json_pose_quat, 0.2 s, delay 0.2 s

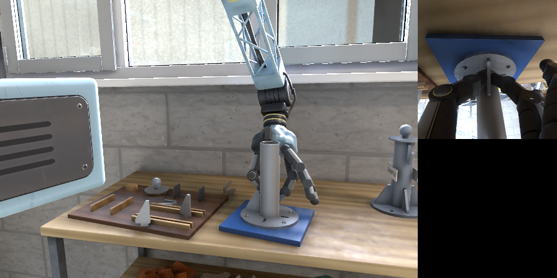R 740 10 59, -47 -20 -86, 21 -97 11, 0, tips 0 -11 175, 30 95 176, 0 12 177, -30 95 176. Camera 28 -321 340, 79 58 -18, 59 -81 -2
{"arm": {"position": [0.740, 0.010, 0.059], "rotation": [0.081, 0.961, 0.086, -0.251], "gripper": 0.000, "thumb": [0.000, -0.011, 0.175], "index": [0.030, 0.095, 0.176], "middle": [0.000, 0.012, 0.177], "ring": [-0.030, 0.095, 0.176]}}

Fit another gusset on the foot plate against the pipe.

{"arm": {"position": [0.740, 0.011, 0.058], "rotation": [0.080, 0.961, 0.086, -0.250], "gripper": 0.003, "thumb": [0.000, -0.013, 0.174], "index": [0.030, 0.095, 0.177], "middle": [0.000, 0.013, 0.177], "ring": [-0.030, 0.094, 0.176]}}
